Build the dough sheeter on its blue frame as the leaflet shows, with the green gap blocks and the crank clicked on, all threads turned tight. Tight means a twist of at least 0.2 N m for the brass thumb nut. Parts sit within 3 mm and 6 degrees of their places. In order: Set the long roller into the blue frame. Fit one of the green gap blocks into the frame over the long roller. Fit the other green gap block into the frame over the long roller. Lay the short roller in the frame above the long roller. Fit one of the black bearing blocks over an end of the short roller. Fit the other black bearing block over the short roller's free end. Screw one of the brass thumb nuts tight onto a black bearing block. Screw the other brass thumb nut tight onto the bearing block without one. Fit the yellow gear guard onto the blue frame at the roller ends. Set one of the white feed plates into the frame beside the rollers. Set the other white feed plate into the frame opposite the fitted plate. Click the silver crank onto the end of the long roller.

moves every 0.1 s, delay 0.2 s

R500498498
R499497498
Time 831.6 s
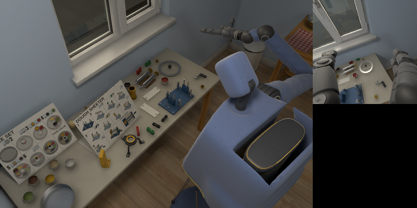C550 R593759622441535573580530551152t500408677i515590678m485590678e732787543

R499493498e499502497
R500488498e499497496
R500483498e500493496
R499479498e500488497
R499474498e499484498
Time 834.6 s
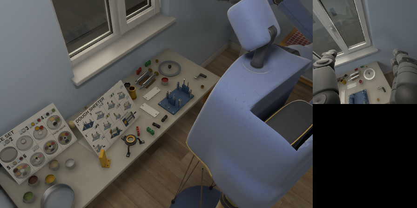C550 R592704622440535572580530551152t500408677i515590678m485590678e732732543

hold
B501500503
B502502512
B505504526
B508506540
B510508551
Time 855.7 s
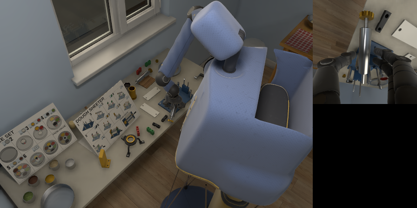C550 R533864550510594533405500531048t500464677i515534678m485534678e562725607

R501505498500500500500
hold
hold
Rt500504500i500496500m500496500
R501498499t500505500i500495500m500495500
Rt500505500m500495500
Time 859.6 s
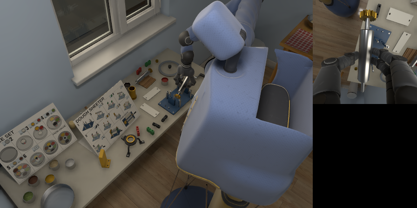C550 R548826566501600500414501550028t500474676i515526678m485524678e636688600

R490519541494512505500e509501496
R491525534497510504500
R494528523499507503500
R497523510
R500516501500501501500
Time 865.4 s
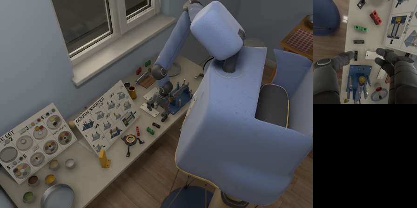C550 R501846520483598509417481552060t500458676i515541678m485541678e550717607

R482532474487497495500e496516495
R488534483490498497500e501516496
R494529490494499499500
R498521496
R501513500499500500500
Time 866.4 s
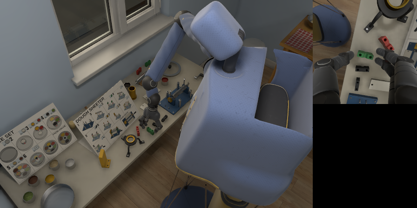C550 R493867507491599490413497550061t500458676i515541678m485541678e543729602

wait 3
R501499499
hold
hold
R501499499
hold
hold
R500504500
R500510501499500501500
R501514501
R501516501
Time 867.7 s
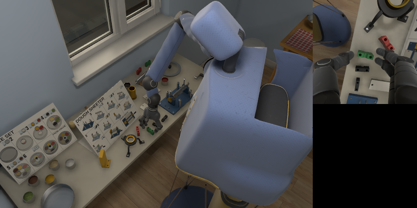C550 R493868507491599490413497550061t500458676i515541678m485541678e544730602

R500514500e499505498
R500509499
R500503499
hold
hold
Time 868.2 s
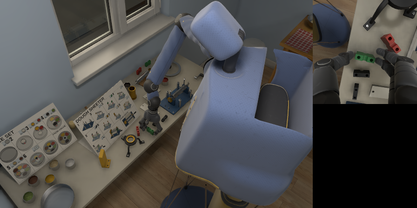C550 R493876508491599489414497550061t500458676i515541678m485541678e544733601

Rt500504500i500496500m500496500
Rt500510500i500495500m500495500
Rt500504500i500495500m500495500
Rt500504500i500495500m500495500
Rt500499500i500495500m500499500
Rt500501500i500499500
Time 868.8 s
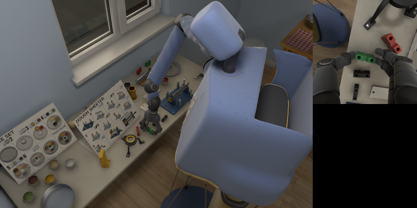C550 R493876508490599489414497550052t500463676i515536678m485538678e544733601

Rt500511497i500494498m500492498
Rt500521494i500487496m500484496
Rt500527491i500481495m500477494
Rt500524492i500486496m500476494
Rt500523493i500490498m500471493
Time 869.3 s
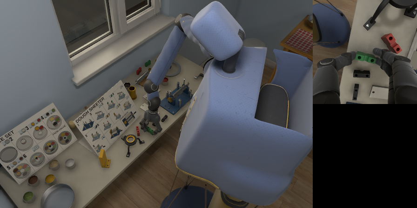C550 R493876508490599489414497550042t500468675i515525676m485539678e544733601

Rt500519494i500497500m500473494
Rt500515496i500502501m500475495
R500498499t500510498i500506502m500479496
R500492499t500506499i500509503m500482497
R501482499t500505499i500508502m500484497
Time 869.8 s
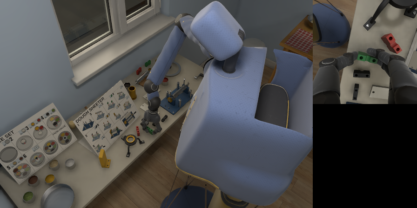C550 R493876508490599489414497550035t500470675i515515673m485541679e544733601

R504470503502500500500t500505499i500507502m500486498
R508463509504500501500t500505499e513478510
R515465521507500503500t500507498i500501501m500484497e522475511
R523471531510501503500t500509498i500499500m500484497
R527474536512502504500t500510497m500483496
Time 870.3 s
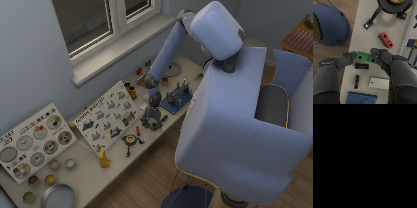C550 R495862512489599493414494550043t500467677i515525677m485539679e550723606

R526475537512502504500
R526476538509501503500m500486497e549476508
R525476538506501502500
R525477538
R524477537500500499500m500484497
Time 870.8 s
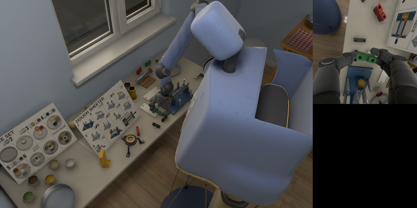C550 R509849533482598511416479550042t500467676i515524677m485539679e576711611

R523477535497500498500
R522478535494500497500
R522478536491500497500
R523477538489500496500
R522484536490500496500
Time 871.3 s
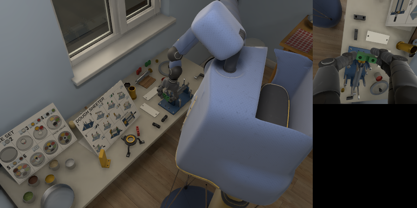C550 R520838551484598507415483550042t500467676i515524677m485539679e606699609

R518498529492500496500
R511509518494500497500
R504513507
R501511501
R501506499
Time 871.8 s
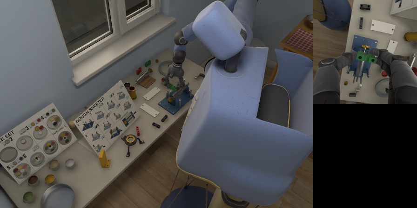C550 R531834568490599490415497552042t500467676i515524677m485539679e627691604

hold
hold
hold
R500499498
hold
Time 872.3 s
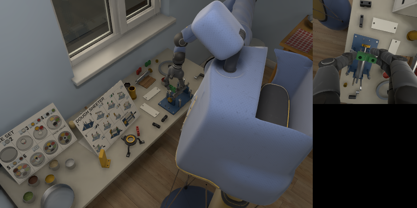C550 R531838569491599490415497552042t500467676i515524677m485539679e625692604

hold
hold
R501499499500498502500
R502500499501498503500
R502502498501499502500
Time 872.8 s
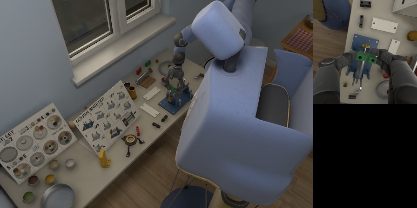C550 R531838569490599490415497552042t500467676i515524677m485539679e626692604

R500503498500499501500
R500504499
R500504499
hold
hold
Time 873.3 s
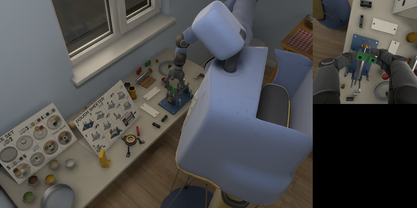C550 R531840569488599490413495550042t500467676i515524677m485539679e626692604

hold
R501502500500500501500
R501506500500501501500
R501508500
R501509499
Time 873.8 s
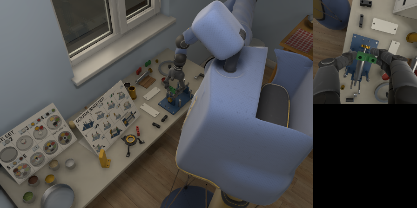C550 R531842569487599490414494550042t500467676i515524677m485539679e625692604

R500511499
R500514499
R500515499
R501515499
R500515499t500510498i500499500m500483497
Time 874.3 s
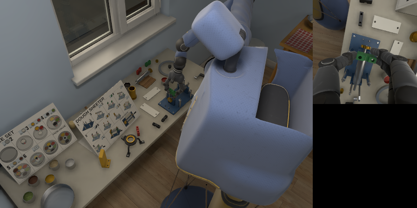C550 R531849569487599490414494551042t500467676i515524677m485539679e621694606

R501515499
R501511499
R501507499t500510498m500485497
R501503499t500508498i500501500m500486497
Rt500507498i500502500m500487497
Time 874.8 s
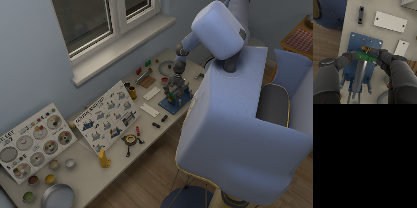C550 R531857569487599490414494551042t500467677i515523676m485539679e617697607

hold
hold
Rt500510498i500498499m500483496
Rt500513497i500496499m500481496
Rt500510498m500485497
Rt500503499i500501500m500495499
